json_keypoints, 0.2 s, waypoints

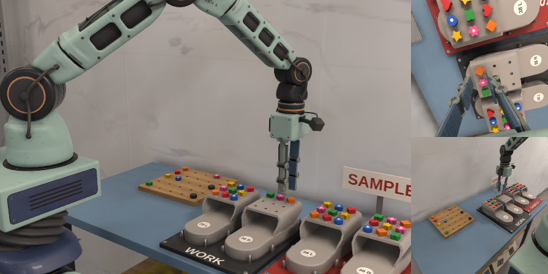R 493 -335 131, -1 0 -100, -100 -1 1, 32. Base. Camera -497 -849 536, 76 60 -25, 61 -79 -1
{"arm": {"points": [494.3, -335.2, 250.9, 519.3, -334.8, 130.6, 466.9, -335.1, 131.2]}, "base": [0.0, 0.0, 0.000]}

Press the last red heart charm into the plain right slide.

{"arm": {"points": [517.9, -251.5, 260.9, 543.9, -252.1, 140.8, 491.5, -252.9, 140.9]}, "base": [-0.2, 0.3, 0.000]}
